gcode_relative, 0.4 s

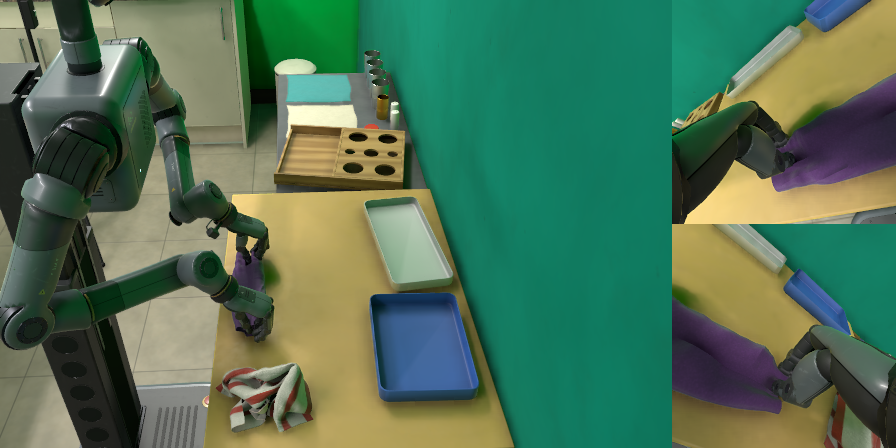R 339 -146 18, 0 0 -100, 100 -8 0, 0, tips 17 29 122, 23 44 123, 6 42 121, -13 48 121. L 325 107 18, -1 0 -100, -98 -19 1, 0, tips 17 -35 123, 24 -51 125, 6 -50 124, -13 -48 121. Base. Camera 425 -1170 1077, 7 80 -60, 100 -8 1

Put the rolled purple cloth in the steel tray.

T1 G91 G1 X-0.1 Y0.5 Z7.6
T1 M100 (thumb) -0.6 1.3 -0.2
T2 G91 G1 X-0.2 Y-0.4 Z8.6
T2 M100 (thumb) 0.2 -1.0 0.3
